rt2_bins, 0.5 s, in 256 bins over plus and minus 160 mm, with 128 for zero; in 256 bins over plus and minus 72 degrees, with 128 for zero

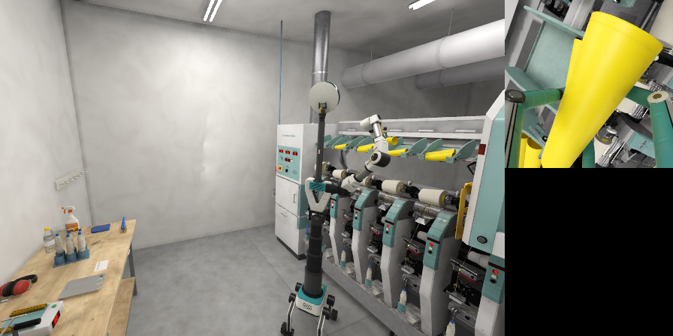R 305 -471 1791, 62 -52 -58, -45 37 -82, 27, tips 0 -21 199, 17 10 199, -17 10 199. Base. Camera -1843 -473 1925, 84 52 -18, 53 -85 0

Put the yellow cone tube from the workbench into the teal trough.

0 207 84 136 137 140 133 218 128 128 128 128 128 128 128 128 128 128 128 128
